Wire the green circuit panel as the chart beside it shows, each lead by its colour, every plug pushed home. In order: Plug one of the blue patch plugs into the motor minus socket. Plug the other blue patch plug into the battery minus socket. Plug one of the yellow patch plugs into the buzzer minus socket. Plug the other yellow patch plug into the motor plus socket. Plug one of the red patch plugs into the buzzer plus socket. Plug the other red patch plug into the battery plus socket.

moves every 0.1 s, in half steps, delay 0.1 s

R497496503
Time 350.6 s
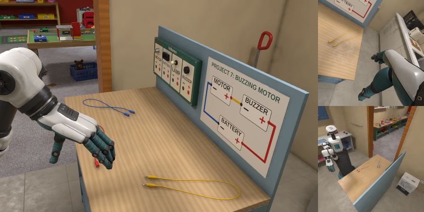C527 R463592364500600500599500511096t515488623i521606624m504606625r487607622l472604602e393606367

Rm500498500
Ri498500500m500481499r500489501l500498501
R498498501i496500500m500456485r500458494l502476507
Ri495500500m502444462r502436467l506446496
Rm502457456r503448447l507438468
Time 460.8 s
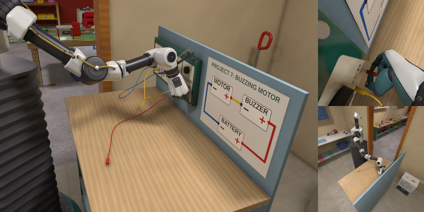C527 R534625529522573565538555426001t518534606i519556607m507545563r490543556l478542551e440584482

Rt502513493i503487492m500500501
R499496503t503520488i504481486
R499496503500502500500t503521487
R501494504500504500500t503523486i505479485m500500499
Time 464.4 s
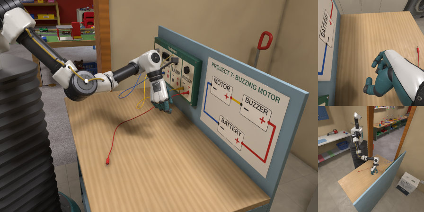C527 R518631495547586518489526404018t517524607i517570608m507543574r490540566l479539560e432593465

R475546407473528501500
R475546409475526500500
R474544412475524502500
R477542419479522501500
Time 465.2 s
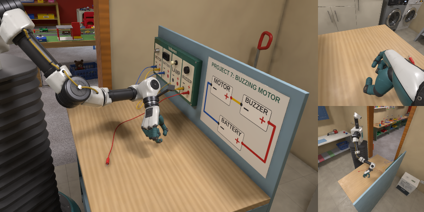C527 R511649465546587482463501407018t517524607i517570608m507543574r490540566l479539560e428596460

hold
hold
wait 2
B500501499
B502506494
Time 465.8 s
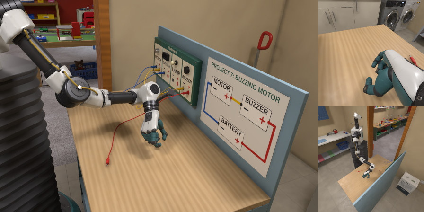C527 R511650464546587481462500407018t517524607i517570608m507543574r490540566l479539560e427596461

B507516484
R495494504 B513529471
B518540460
B522548451
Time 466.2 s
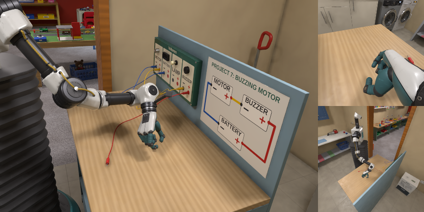C527 R504651460545587479457500410018t517524607i517570608m507543574r490540566l479539560e418597463

B525554445
B528559439
B529560438
B528558439
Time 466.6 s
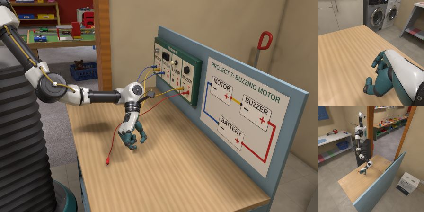C527 R482650456541587472443500418018t517524607i517570608m507543574r490540566l479539560e399597473

B526555443
B522548451
B518540459
B513529469
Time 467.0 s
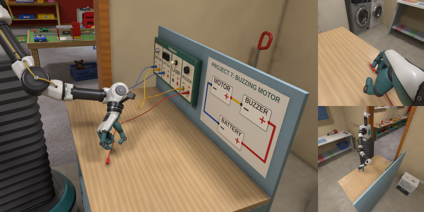C527 R462650454536587465431500428018t517524607i517570608m507543574r490540566l479539560e383596483

B508518481
hold
hold
hold
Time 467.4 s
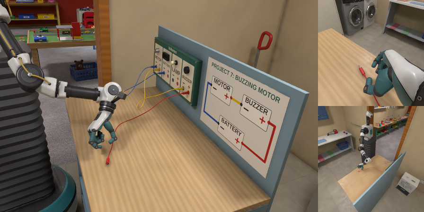C527 R457650454534587464427500431018t517524607i517570608m507543574r490540566l479539560e380596485

hold
hold
hold
hold
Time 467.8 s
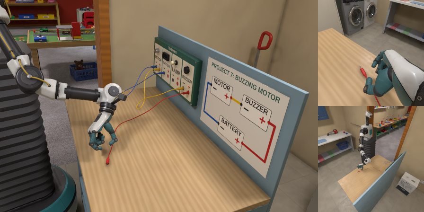C527 R457650453534587464427500431018t517524607i517570608m507543574r490540566l479539560e380597485

hold
hold
R504510482
R510522467500502500500
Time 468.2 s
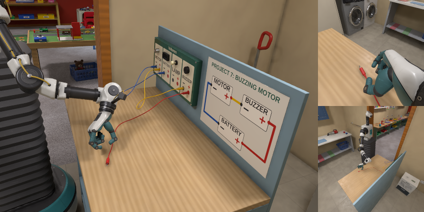C527 R457650454534587464427500431018t517524607i517570608m507543574r490540566l479539560e380596485

R514532459
R511534464
R505536477
R501532491499500498500
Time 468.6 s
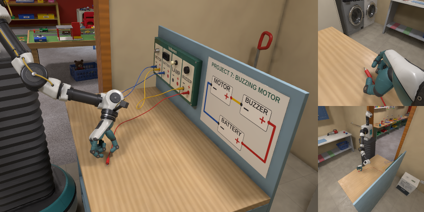C527 R459657446533587464427500432018t517524607i517570608m507543574r490540566l479539560e385594490

R498526501
R498518501
R496508501
hold
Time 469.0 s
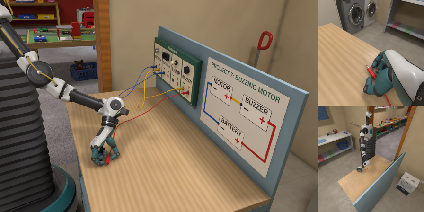C527 R460662445534587463427500432017t517524606i517570608m507543574r490540566l479539560e388594494

hold
R496500501t500505500i500495500
hold
hold
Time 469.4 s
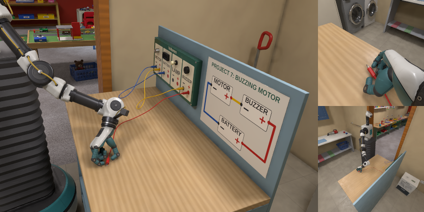C527 R460662445534587463427500432013t518526606i517566607m507543574r490540566l479539560e388594494

Ri501495500
Rt500502500
Ri501495500
Rt500503500i500495500
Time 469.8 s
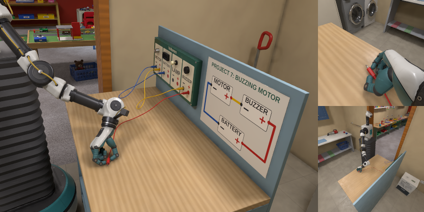C527 R460663445534587464427500432008t518529606i518562607m507543574r490540566l479539560e388594494

Rt499504500
Ri500496500
Rt499500500i500496500
Rt500502499i500498499l500500499
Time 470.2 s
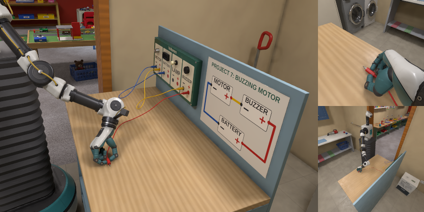C527 R460663445534587463427500432004t518532606i518558608m507543574r490540566l479539560e388594494

Rt500505497i501495497m500500497r500500497l500500498
Rt501509496i502493496l501500497
Rm500500497r500500497
Rt501507498i501492497m500500497r500500497l501501497
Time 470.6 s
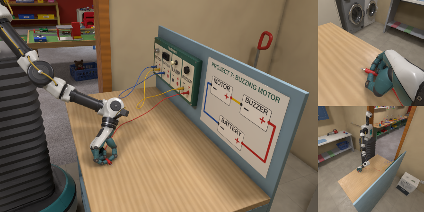C527 R460663445534587464427500432000t518535604i520557607m507543571r490540563l479539557e388594494

Rt501507498m500500497r500500497
Ri501491496m500500497l500500498
Rt501507497m500500497r500500497l500500498
hold
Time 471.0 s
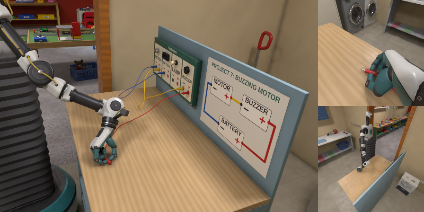C527 R460663445534587463427500432000t518535605i519556608m507543568r490540560l479540554e388594494

R496492501m500500497r500501497l500501498
R496484501
R498470501t501506497i501492495m500500497l500501498
R499456503t501503499i500495497m500501498r500501498
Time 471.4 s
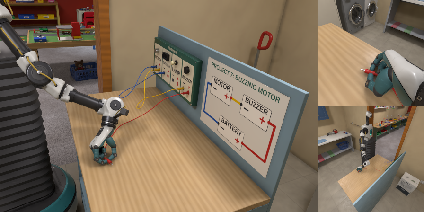C527 R460661446534587464427500432000t518535605i519556608m507544564r490541557l478541552e386594492

R498442501t501502500i500496498l500501499
R498434501r499502499
R499436503
R499444503t501503498i501496497
